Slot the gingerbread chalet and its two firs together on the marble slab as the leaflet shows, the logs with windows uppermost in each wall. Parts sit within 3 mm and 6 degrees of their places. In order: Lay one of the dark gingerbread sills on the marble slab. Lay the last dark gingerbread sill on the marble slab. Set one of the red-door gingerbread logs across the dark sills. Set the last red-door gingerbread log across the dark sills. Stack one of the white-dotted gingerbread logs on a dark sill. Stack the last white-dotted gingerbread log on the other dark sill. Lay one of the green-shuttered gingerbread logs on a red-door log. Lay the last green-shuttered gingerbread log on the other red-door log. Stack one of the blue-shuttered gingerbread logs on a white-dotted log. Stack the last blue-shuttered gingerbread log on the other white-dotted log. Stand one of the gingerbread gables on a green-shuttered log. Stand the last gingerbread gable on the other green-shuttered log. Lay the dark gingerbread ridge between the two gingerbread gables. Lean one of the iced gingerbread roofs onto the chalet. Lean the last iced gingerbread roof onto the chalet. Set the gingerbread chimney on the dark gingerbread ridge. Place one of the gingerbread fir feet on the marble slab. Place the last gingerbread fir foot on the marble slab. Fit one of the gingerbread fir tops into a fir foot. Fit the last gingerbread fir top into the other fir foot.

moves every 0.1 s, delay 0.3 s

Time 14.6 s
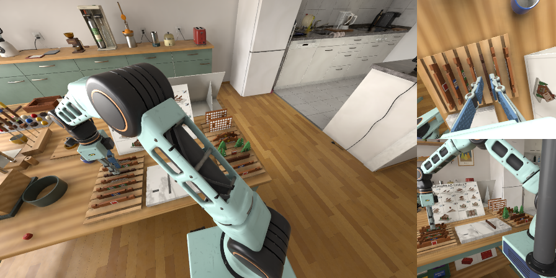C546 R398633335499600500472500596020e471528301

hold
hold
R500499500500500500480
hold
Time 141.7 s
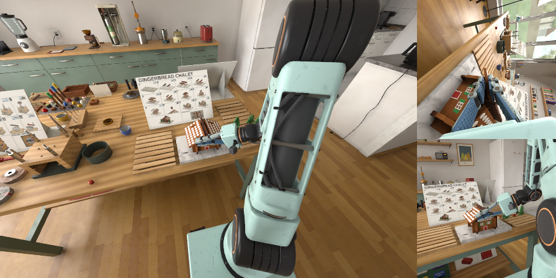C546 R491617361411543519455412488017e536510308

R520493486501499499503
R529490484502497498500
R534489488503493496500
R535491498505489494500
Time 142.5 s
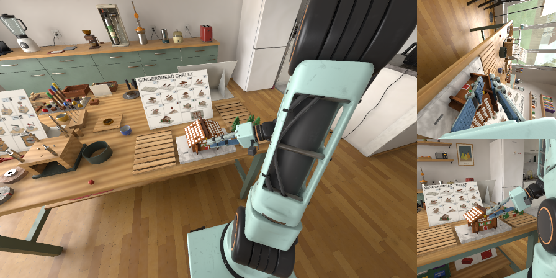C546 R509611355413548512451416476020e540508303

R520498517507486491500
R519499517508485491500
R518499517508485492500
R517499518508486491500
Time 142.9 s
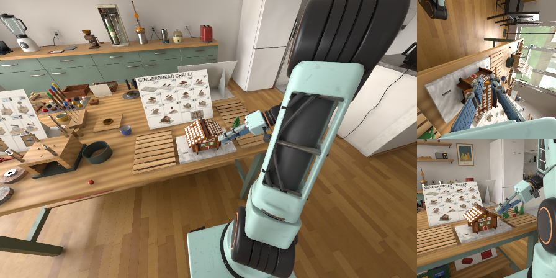C546 R520610362419559498448427455020e541510308

R517499518508486491500
R516499517508486491500
R516500518508486491500
R515500518508486491500
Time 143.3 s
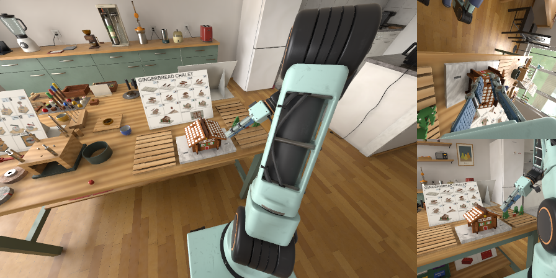C546 R528609370430570488452441435020e541513313

R514500519508485491500
R514501519508485491500e494507511
R515501519508486491500
R514501519508486491500
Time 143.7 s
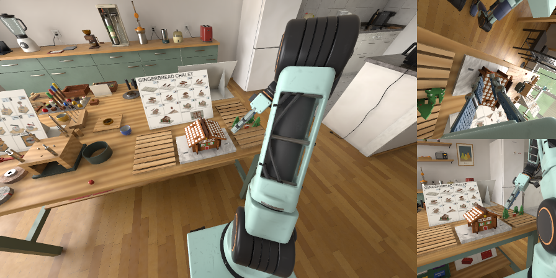C546 R535609378443581483461455419020e541516317

R515501520508486491500
R514501521508486491500
R514501521508486491500
R514501521508485491500
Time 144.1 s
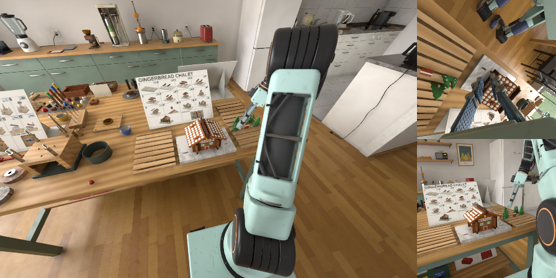C546 R541609386459589482476470408020e539519322

R515503522508485491500
R515503523508486491500
R514503524508486491500
R514504524508486491500
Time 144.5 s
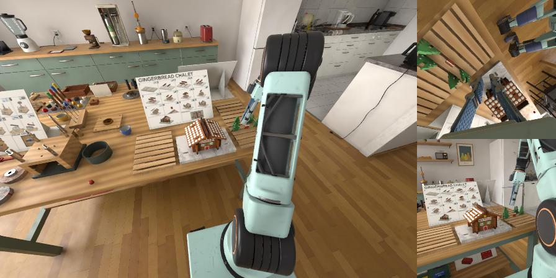C546 R547610396475596485495483402020e538522325

R515505525508486491500
R515508526508486491500
R512510522507488493500
R507512513504493496500
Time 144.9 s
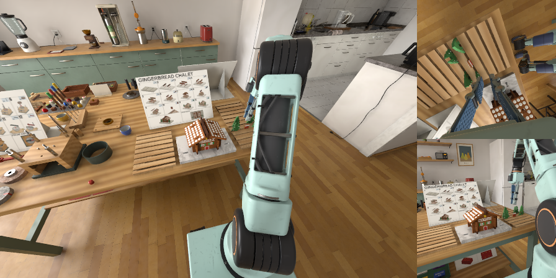C546 R554611406490599492515494401020e536525329

R504509505502497498500
R501505502
hold
hold
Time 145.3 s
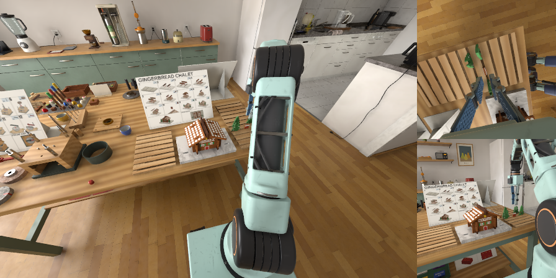C546 R558616414500600499529499404020e536528331

R500507500501500500500
R500515501
R499523501
R499529501501499501500
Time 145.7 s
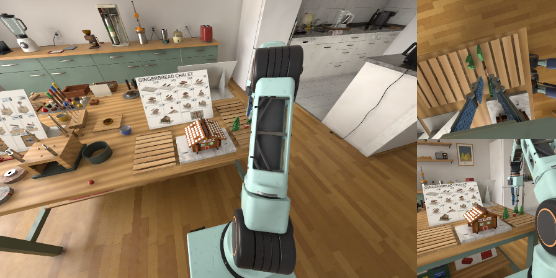C546 R558617414500600500530500405020e536528331

R499530500
R500525501
R500518501e497505505
R501513500
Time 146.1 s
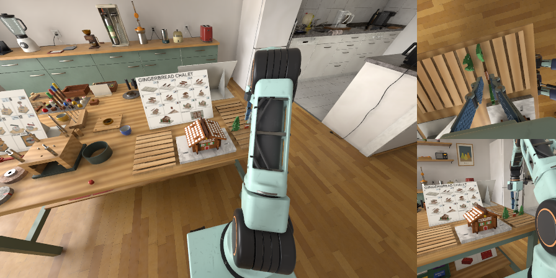C546 R558628414499600501531501405020e537530333

R500506500
hold
hold
R500500500501500500480
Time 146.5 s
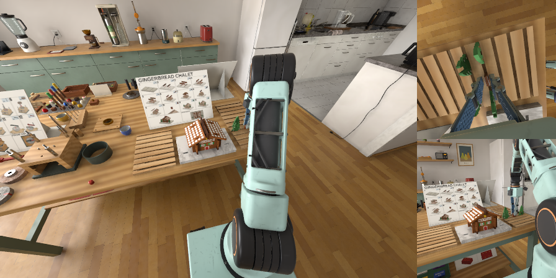C546 R558635415499600501531502405020e536532335

R500500500
hold
hold
hold
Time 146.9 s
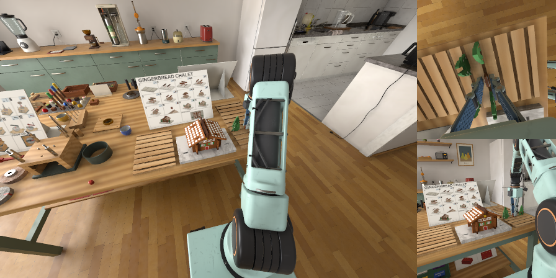C546 R558635415499600502531502405011e536532335

hold
R500498500
R500490500
R498479499
R493467496
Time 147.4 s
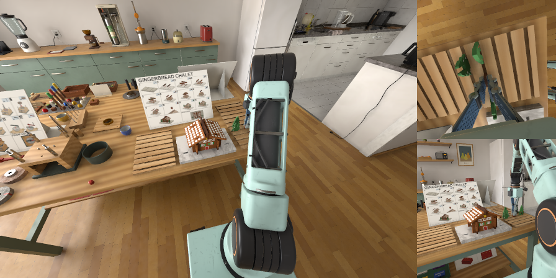C546 R558635415499600502531502405007e536532335

R486460492499500500500
R478457488
R472460485
R466463482499501500500
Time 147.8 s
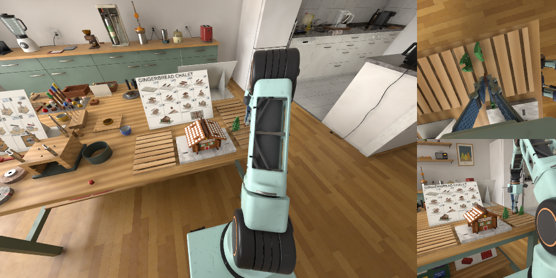C546 R557627414499600503531503405007e535528331

R463467481
R461471480
R459474479498500500500
R458477478498501500500
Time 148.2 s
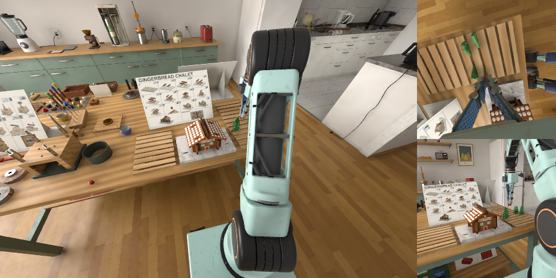C546 R543607407500600503530503405007e528516319

R457479477
R457482477
R455486477499501500500
R454491477
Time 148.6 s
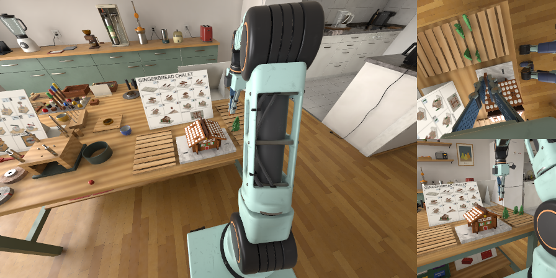C546 R527597398500600501529501404007e524511311

R456496477
R463506481499500500500
R474514487
R486518493
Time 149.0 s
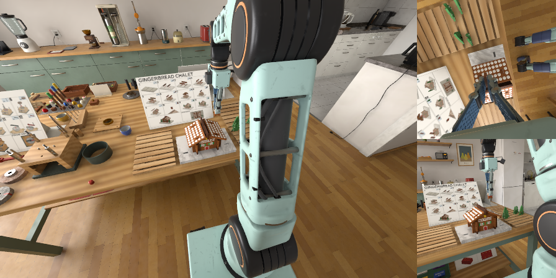C546 R504590387500600501528501404007e518506299

R495516497e495502501
R499509500
hold
R501500500
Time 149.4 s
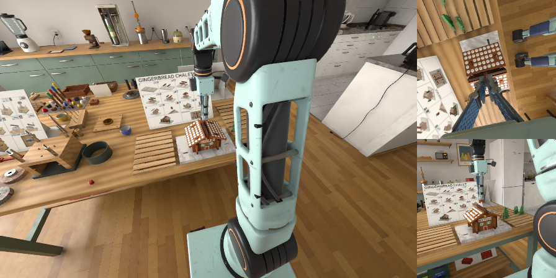C546 R495596381501600500528500404007e516506298

hold
hold
R500502500
R499504501501500501500
